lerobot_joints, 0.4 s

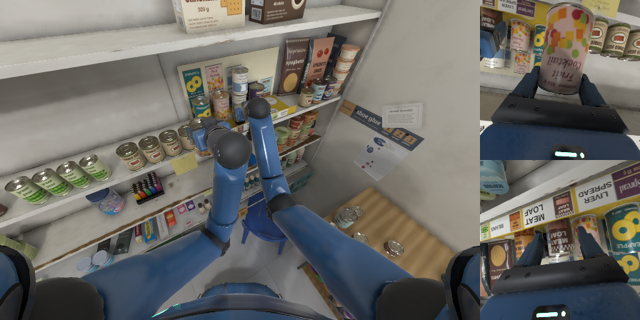R joints -18 43 93 -2 -84 2, 748 -10 471, 76 21 -61, -26 96 0, 67. L joints -37 33 134 -63 -107 13, 528 118 576, 80 46 -38, -50 87 0, 74. Torso joints 800. Base. Head 0 49. Camera 110 0 903, 66 0 -75, 0 -100 0
{"right_j1.pos": -17.8, "right_j2.pos": 43.3, "right_j3.pos": 92.9, "right_j4.pos": -1.9, "right_j5.pos": -84.1, "right_j6.pos": 1.9, "right_grip.pos": 71, "left_j1.pos": -36.9, "left_j2.pos": 32.9, "left_j3.pos": 134.2, "left_j4.pos": -62.6, "left_j5.pos": -106.7, "left_j6.pos": 12.6, "left_grip.pos": 79, "t1.pos": 800.1, "forward.pos": 0.0, "left.pos": 0.0, "turn_left.pos": 0.0, "pan.pos": 0.0, "tilt.pos": 48.8}

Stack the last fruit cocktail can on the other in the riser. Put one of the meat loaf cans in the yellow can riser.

{"right_j1.pos": -16.7, "right_j2.pos": 35.0, "right_j3.pos": 113.7, "right_j4.pos": -2.7, "right_j5.pos": -96.5, "right_j6.pos": 1.9, "right_grip.pos": 71, "left_j1.pos": -37.1, "left_j2.pos": 32.9, "left_j3.pos": 134.3, "left_j4.pos": -62.9, "left_j5.pos": -106.6, "left_j6.pos": 12.6, "left_grip.pos": 68, "t1.pos": 800.2, "forward.pos": 0.0, "left.pos": 0.1, "turn_left.pos": 0.0, "pan.pos": 0.1, "tilt.pos": 48.8}
